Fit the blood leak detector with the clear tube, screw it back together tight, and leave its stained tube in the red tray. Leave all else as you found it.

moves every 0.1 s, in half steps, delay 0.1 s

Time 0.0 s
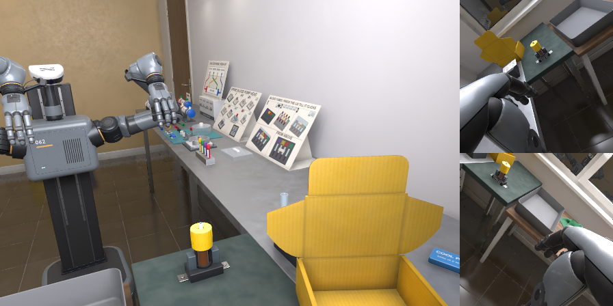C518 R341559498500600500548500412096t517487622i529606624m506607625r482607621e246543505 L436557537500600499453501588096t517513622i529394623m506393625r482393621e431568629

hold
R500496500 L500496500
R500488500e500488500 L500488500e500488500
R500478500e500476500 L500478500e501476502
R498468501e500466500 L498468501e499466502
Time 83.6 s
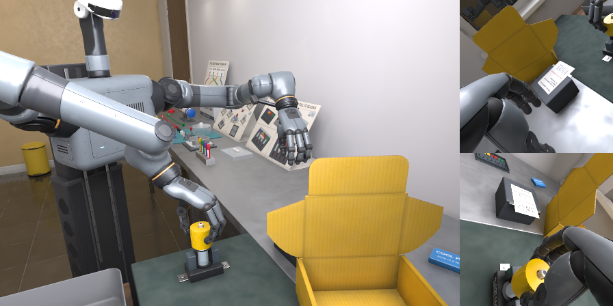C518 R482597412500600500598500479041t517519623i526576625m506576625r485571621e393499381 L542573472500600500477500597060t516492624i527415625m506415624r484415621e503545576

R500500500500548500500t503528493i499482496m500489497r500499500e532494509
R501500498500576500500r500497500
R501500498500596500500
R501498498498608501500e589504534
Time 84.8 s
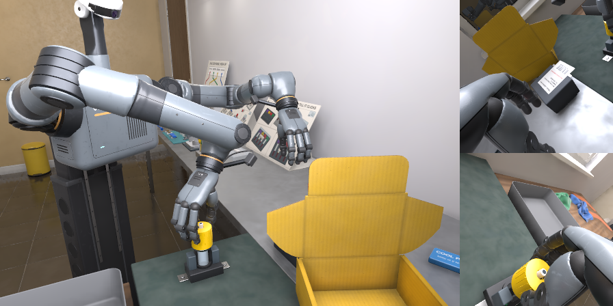C518 R483597413500600500435500424039t516519624i526575625m506575625r485568621e429510395 L542573472500600500477500597060t516492624i527415625m506415624r484415621e503545577

R495500497500610500500
R495498497500610500500
R496500499500610500500e485534479
R496500499499610498500
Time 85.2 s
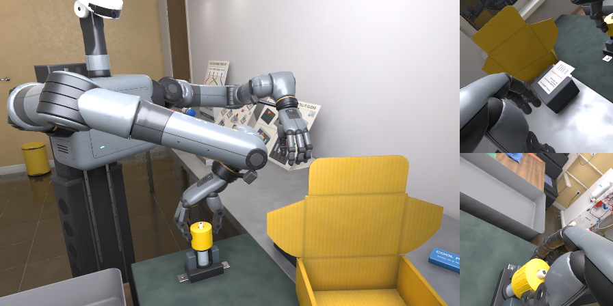C518 R483597412500600500400500497039t516519624i526575625m506575624r485568621e431520393 L542573472500600500477500597060t516492624i527415625m506415624r484415621e503545577

R496500499499610498500
R496500499502610499500
R498500499502610499500
R498500499499610498500e424500454
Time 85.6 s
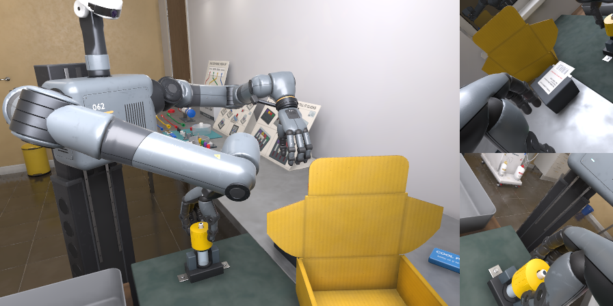C518 R483597412500600500430500571039t516519624i526575625m506575624r485568621e423525386 L542573472500600500477500597060t516492624i527415625m506415624r484415621e503545577

R498500499499610498500t505528492m500490498
R498502501501610498500
R498502499501612498500e403480469
R498500499501604498500t502515497i499492499m500495499
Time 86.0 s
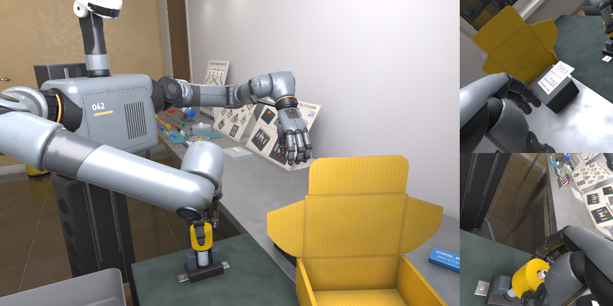C518 R482597412499600500504500600039t516519623i526575625m506575625r485568621e406524377 L542573472500600500477500597060t516492624i527415625m506415624r484415621e503545577

R499500498499590498500t499500500i500499500m500499500
R499500498499564498500t500499500i500501500m500501500r500501500
R499500498499532496500t500499500i500501500m500502500r500502500
R501502498499494498500t501498500i500502500m500502500r500503500
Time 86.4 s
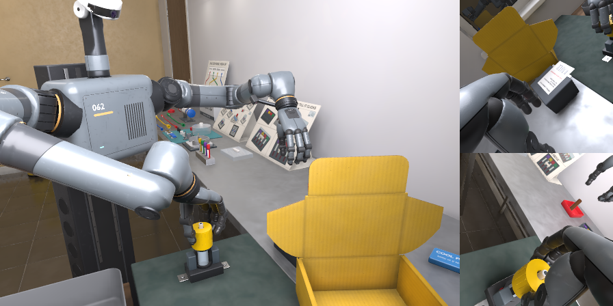C518 R482597412499600500558500582043t515517623i526576625m506577625r485569621e392519374 L542573472500600500477500597060t516492624i527415625m506415624r484415621e503545576

R501502498500454500500t501498500i500503500m500502500r500504500
R499500498500422500500t501490500i501509500m500508500r499512500
R500500500500402500500t501492500i501509500m500508500r499512500
R502500501500394500500t501495500i500505500m500505500r499510500
